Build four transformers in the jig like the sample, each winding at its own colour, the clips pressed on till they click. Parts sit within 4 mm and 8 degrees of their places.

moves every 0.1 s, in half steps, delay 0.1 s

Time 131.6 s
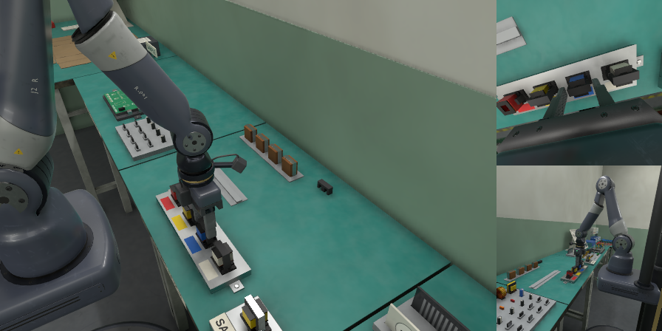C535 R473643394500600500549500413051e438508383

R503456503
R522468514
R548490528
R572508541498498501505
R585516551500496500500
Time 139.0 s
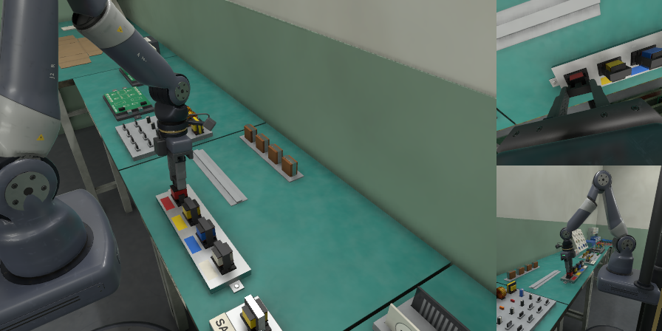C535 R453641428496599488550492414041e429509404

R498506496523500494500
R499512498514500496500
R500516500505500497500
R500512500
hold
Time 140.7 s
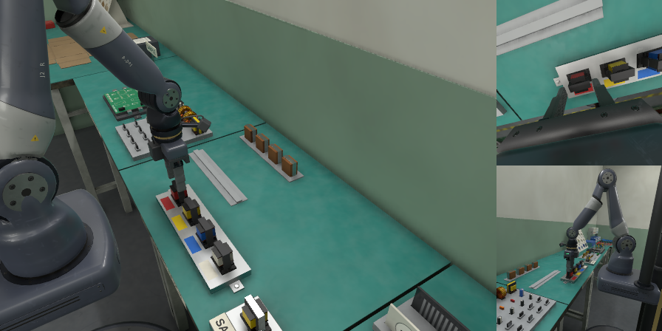C535 R453638428500600499549500413051e424505396

R526486543500500500508
R538500564
R549506577
R552510584
R553510586
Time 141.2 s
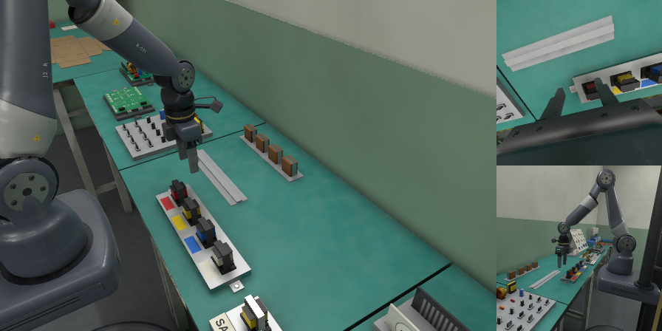C535 R462635444499600499549499413059e430511406

R552510584
R552510584
R552512584
R551510582
R551510582
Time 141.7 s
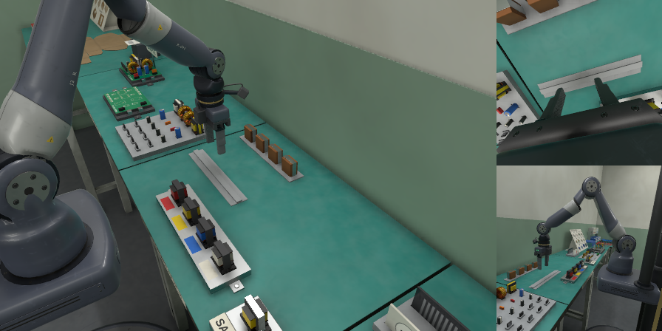C535 R477639468499600499549499413059e440524421

R552510584
R552510584
R552508584
R547506577
R540502567
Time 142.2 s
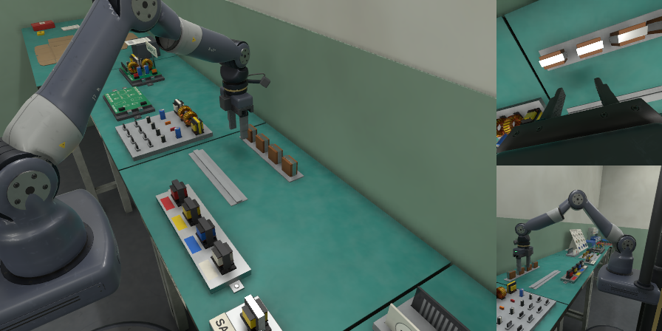C535 R491642491499600499550499413059e448543434

R529500548
R520498528
R510498513
hold
hold
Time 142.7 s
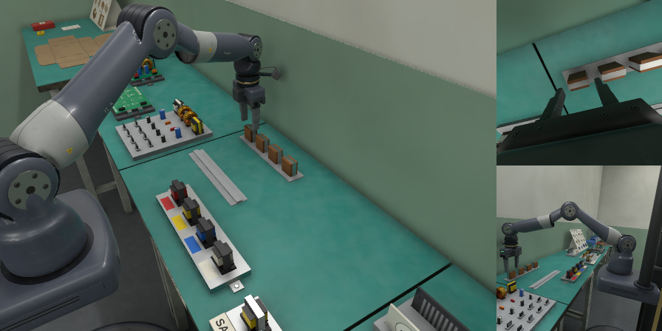C535 R497643501499600499550499413059e451553438

R499496498502502499500
hold
hold
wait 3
R498496496
hold
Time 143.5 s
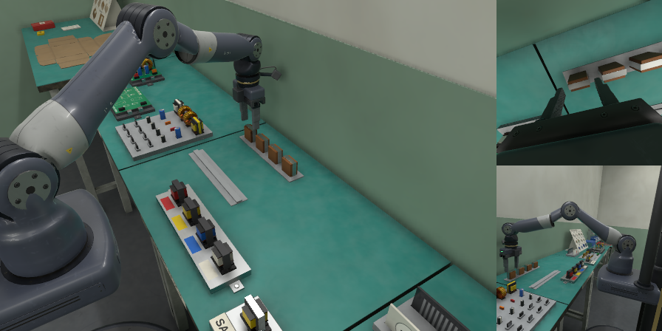C535 R497643501500600500549500413059e451552438

hold
hold
R499512498
R499524498
R499528498
R499524498
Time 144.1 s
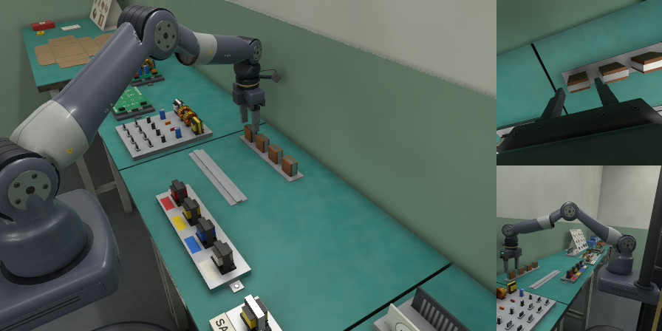C535 R497646501500600500549500413059e451554439

R499518498
R501512497
hold
hold
R499498498500498500460
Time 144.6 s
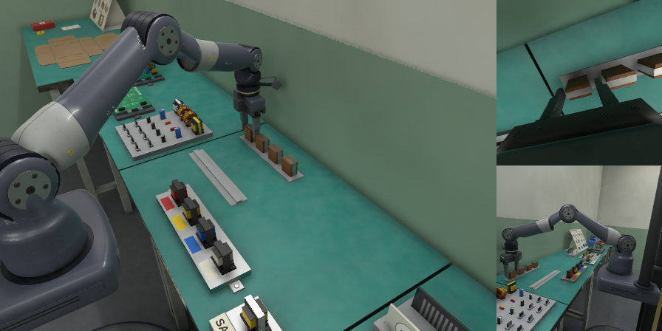C535 R497650501500600500549500413059e452556439

R499498498500498500460
R499498498500500500460
R499498498500500500460
R499498498500500500490
R498498496500500500490
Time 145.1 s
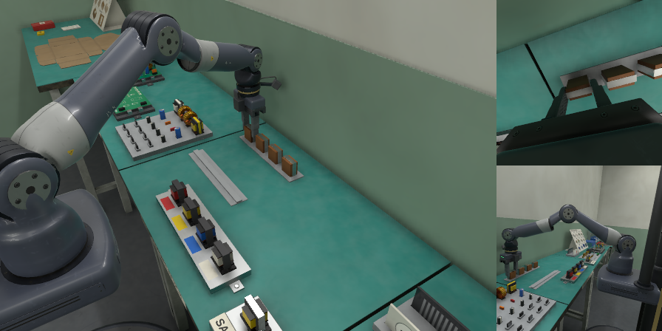C535 R497650501500600499549500413045e452556440

R498496496500500500490
R499484498
R499466498
R499440498
R497422495
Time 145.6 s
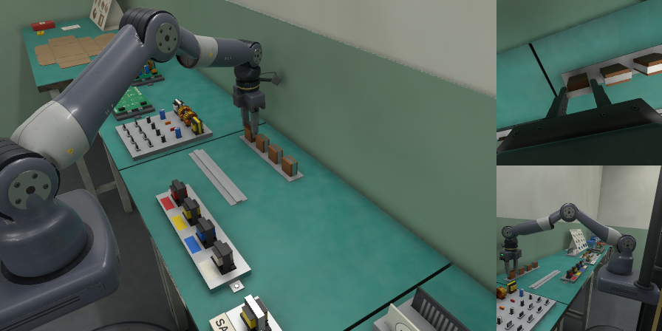C535 R497643501500600499549500413044e451552438

R492428484
R485446467
R470466441
R457482416
R450494406
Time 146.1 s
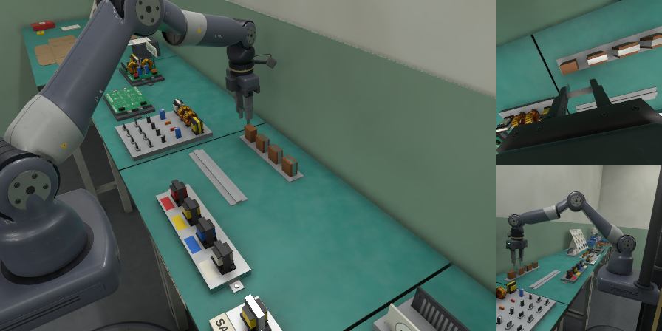C535 R491630489500600500549500413044e445534429

R448500403
R447502401
R447504401
R448506403
R450506402
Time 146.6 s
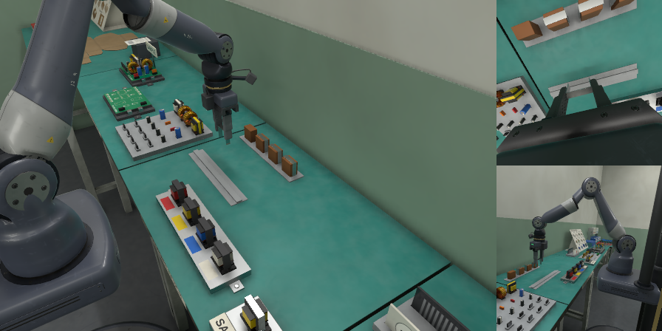C535 R477631463500600500549500413044e436517414

R449506400
R448506403500500500500
R451504408
R457502416
R470502439
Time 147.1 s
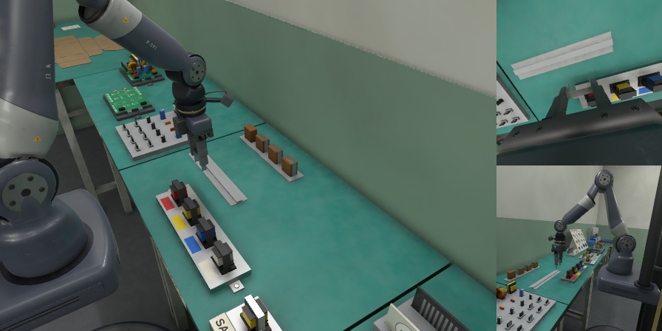C535 R464633438500600500549500413044e428508399

R480502461
R490500483
hold
hold
hold
hold
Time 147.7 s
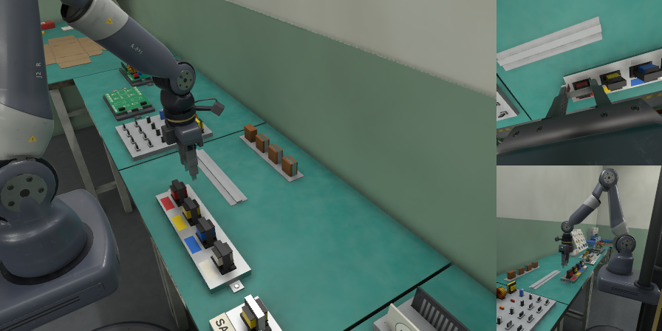C535 R461633433500600500549500413044e426506397

hold
R502500499
hold
R500500500
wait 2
R484502490
R467504480
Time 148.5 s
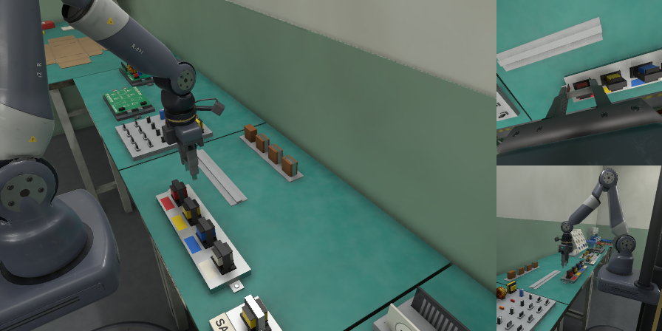C535 R461633433500600500549500413044e426506397

R463504477
R469504481501502502500
R479506488
R490508493
R497508497
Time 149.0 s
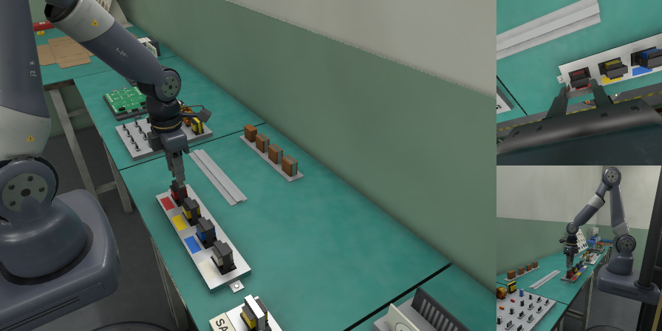C535 R453635428499600500549500413044e423505395

R499508498
R499510498
R499516498
R501522497
R502526499
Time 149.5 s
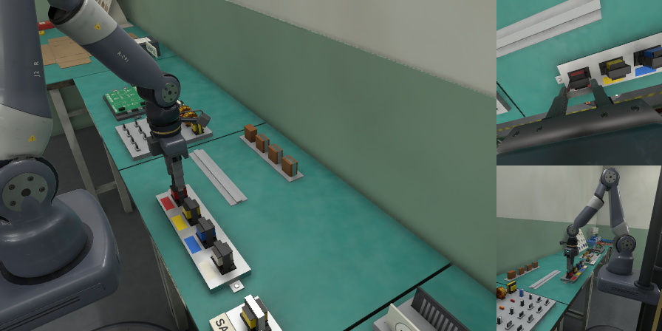C535 R452639428499600500549500413044e426507398

R500528500
R499526498
R499522498
R502520499
R502518499
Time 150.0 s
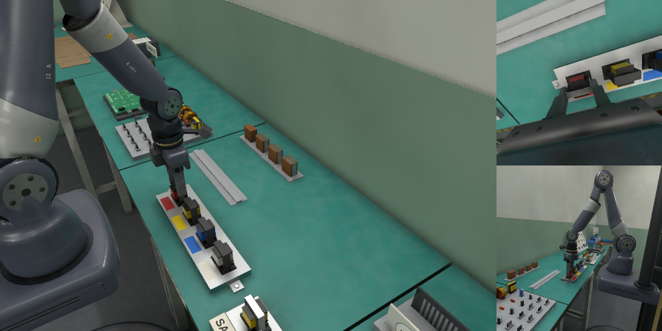C535 R453646428499600500549500413044e430510403

R500518500
R500520500
hold
hold
R500510500
R500502500
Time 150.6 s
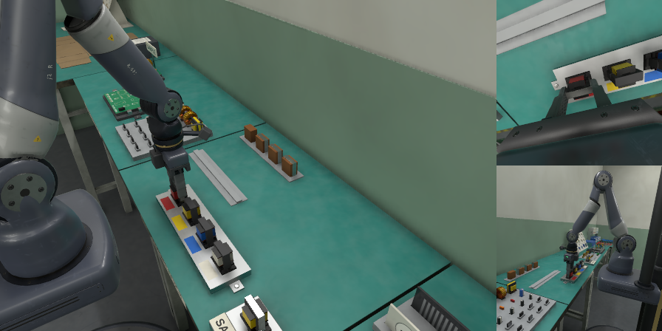C535 R453646428499600500549500413044e430510403

R500498500
R500494500
hold
hold
hold
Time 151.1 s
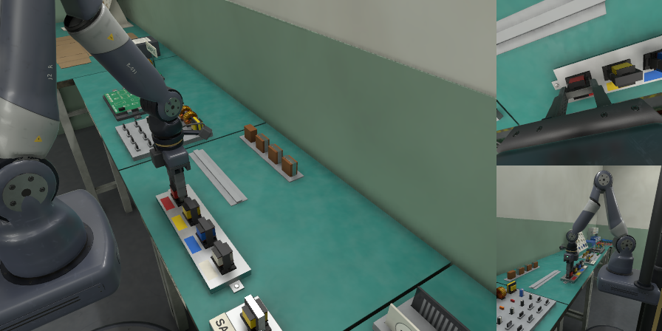C535 R453645428499600500549500413044e430509402

R501500497
R501502497
R499502498
R500500500500500500510
hold
hold
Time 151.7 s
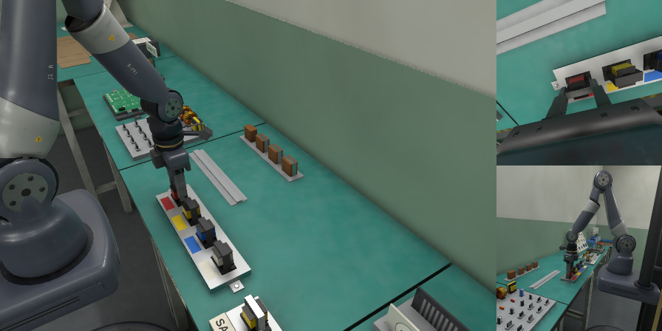C535 R453646428499600500549500413049e430510403

R499500498
R499498498
R499486498
R499472498
R499456498
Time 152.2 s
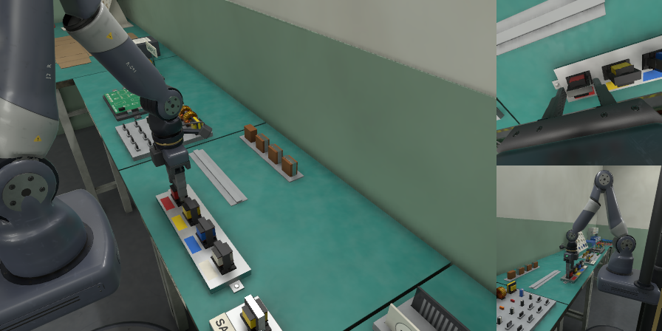C535 R453643428499600500549500413054e428508401

R503450503
R520464519
R538486540500500500505
R556502560
R566508571
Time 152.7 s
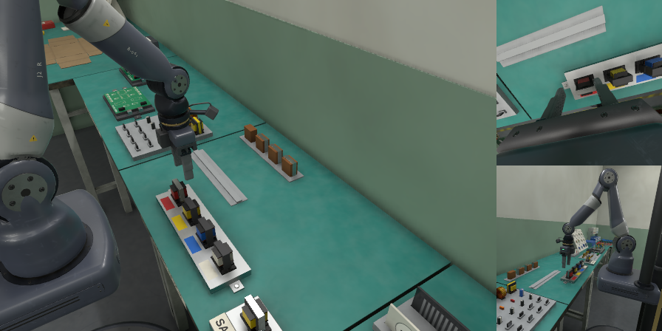C535 R460636437499600500549500413059e428508400

R570510575
R573510576499498498500
R570510575
R570510575502500499500
R570512575
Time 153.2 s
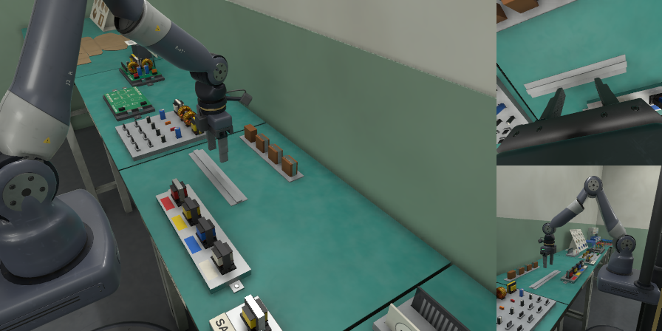C535 R480639458499600499549500413059e440520414

R569512574
R569510574
R569508574
R565506569
R558504563
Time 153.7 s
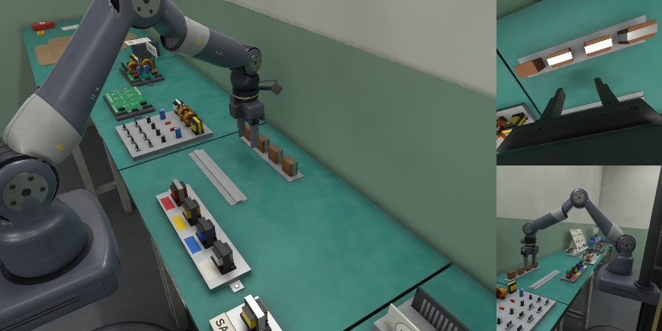C535 R499642479499600499549500413059e452538426

R543502544
R525500526
R512496512
hold
R499498498
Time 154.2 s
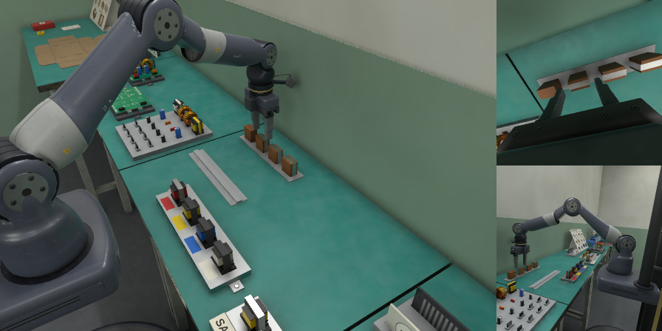C535 R506642486500600500549500413059e455546430

hold
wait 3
R498498496
hold
hold
hold
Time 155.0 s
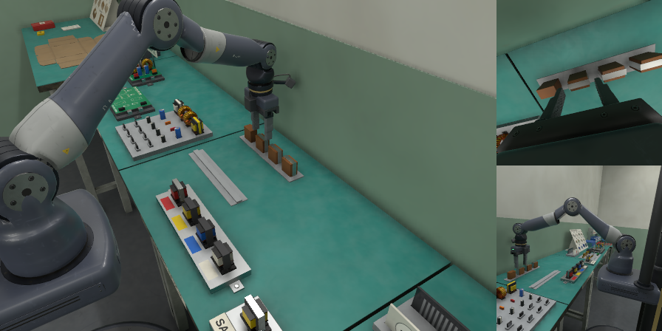C535 R506643486500600500549500413059e455545430

R499510498
R499524498
R499528498
R499524498
R499516498
R499512498
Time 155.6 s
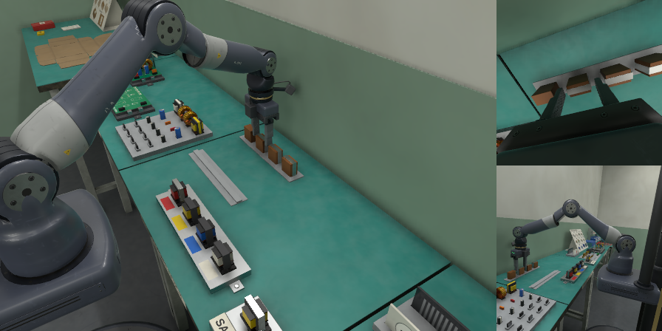C535 R506649486500600500549500413059e456549431

hold
hold
R499498498500500500460
R499498498500500500460
R499498498500500500460
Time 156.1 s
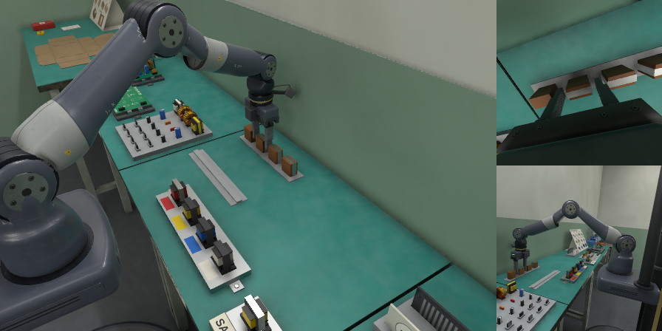C535 R506650486500600500549500413053e456549432

R499498498500500500460
R498498496500500500490
R498498496500500500490
R499494498500500500490
R499482498
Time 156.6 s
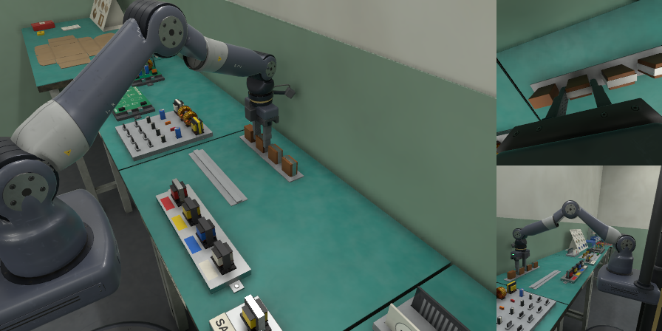C535 R506650486500600499549500413044e456549432

R499466498
R499442498
R500422496
R492428484
R484446466
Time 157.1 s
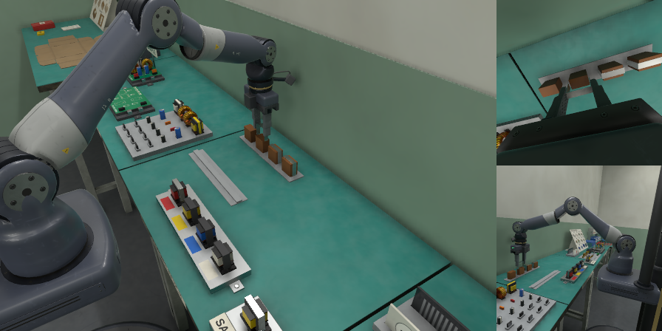C535 R506636486500600500549500413044e453541428

R469468437
R458484414
R453494403
R451500399500500500500
R451502399
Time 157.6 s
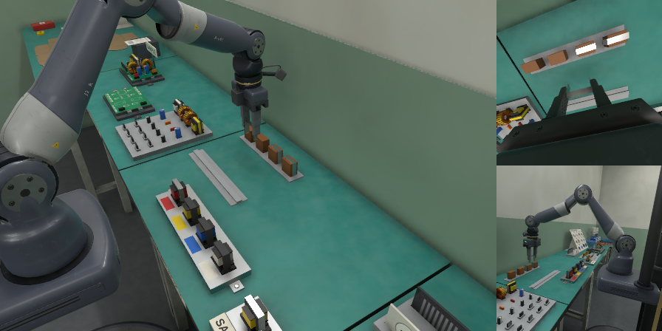C535 R496630466500600500549500413044e445523414

R450504397
R451506399
R451506399
R451506399
R449506400
